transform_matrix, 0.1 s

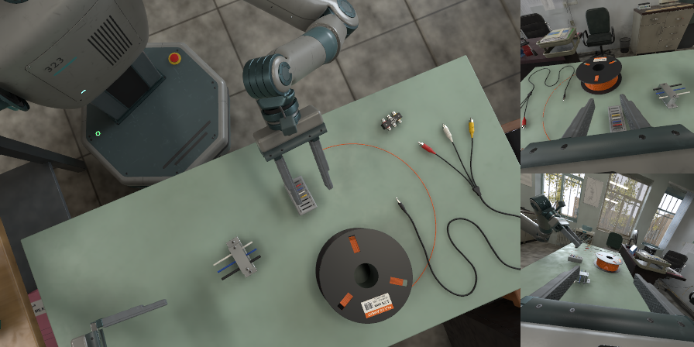R 605 -285 157, 45 88 -15, 89 -43 15, 128. L 604 114 112, 78 -27 -57, -33 -94 1, 60. Camera 563 3 953, -7 7 -99, 72 70 0
right matrix: -0.064 0.890 0.451 0.605 0.205 -0.430 0.879 -0.285 0.977 0.149 -0.155 0.157; gripper: 0.128
left matrix: 0.537 -0.329 0.777 0.604 -0.182 -0.944 -0.274 0.114 0.823 0.006 -0.567 0.112; gripper: 0.060

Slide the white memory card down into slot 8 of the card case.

right matrix: -0.066 0.890 0.451 0.605 0.206 -0.430 0.879 -0.285 0.976 0.150 -0.155 0.157
left matrix: 0.551 -0.330 0.767 0.602 -0.193 -0.944 -0.267 0.110 0.812 -0.001 -0.584 0.104
